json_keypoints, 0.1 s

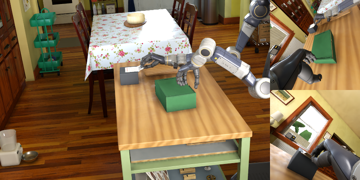R 743 -299 91, 85 0 -53, 53 0 85, 0, tips 15 40 124, 23 52 126, 6 53 125, -10 40 61, -21 40 55. L 532 183 161, 0 0 -100, -64 77 0, 52, tips 15 -13 125, 21 -80 126, 4 -80 126, -13 -81 121, -28 -83 109. Base. Camera 778 1797 866, 1 -91 -40, -100 2 -7
{"right": {"points": [641.8, -299.4, 155.2, 738.1, -299.4, 82.9, 748.7, -299.4, 99.9], "thumb": [14.9, 40.5, 123.7], "index": [23.5, 51.6, 125.6], "middle": [5.9, 52.8, 124.9], "ring": [-9.6, 39.7, 60.8], "little": [-20.6, 40.0, 54.7]}, "left": {"points": [533.0, 183.0, 280.6, 509.3, 210.3, 160.6, 555.4, 155.1, 160.5], "thumb": [15.2, -13.4, 124.6], "index": [21.1, -80.5, 125.7], "middle": [4.3, -80.2, 125.7], "ring": [-12.6, -81.0, 121.3], "little": [-27.8, -83.2, 108.9]}, "base": [0.0, 0.0, 0.000]}

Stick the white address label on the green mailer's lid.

{"right": {"points": [632.5, -299.1, 187.8, 729.0, -299.1, 115.9, 739.6, -299.0, 132.8], "thumb": [16.0, 47.2, 121.4], "index": [22.2, 46.6, 123.6], "middle": [5.7, 49.6, 123.2], "ring": [-9.7, 39.7, 58.7], "little": [-20.7, 39.7, 53.4]}, "left": {"points": [530.6, 183.2, 281.7, 507.2, 210.4, 161.7, 553.3, 155.3, 161.7], "thumb": [15.1, -13.8, 124.6], "index": [21.0, -80.7, 125.7], "middle": [4.3, -79.9, 125.7], "ring": [-12.7, -81.2, 121.3], "little": [-27.9, -83.2, 108.8]}, "base": [-0.1, -0.1, -0.001]}
